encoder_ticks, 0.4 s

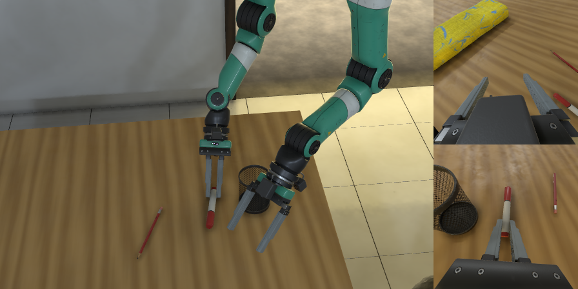R joints -30 10 40 61 -27 93, 285 73 17, 29 62 -73, 91 -41 1, 16. L joints 24 -21 102 1 -36 -1, 293 330 124, 64 28 -71, 40 -92 0, 80. Torso joints 427. Base. Camera 640 1197 1176, -24 -73 -64, -94 33 -3
1710,2165,2508,2745,1745,3111,16,2324,1810,3206,2055,1637,2037,80,427,0,0,2048

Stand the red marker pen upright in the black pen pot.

1705,2088,2722,2592,1672,3274,0,2324,1810,3206,2055,1637,2037,80,427,0,0,2048
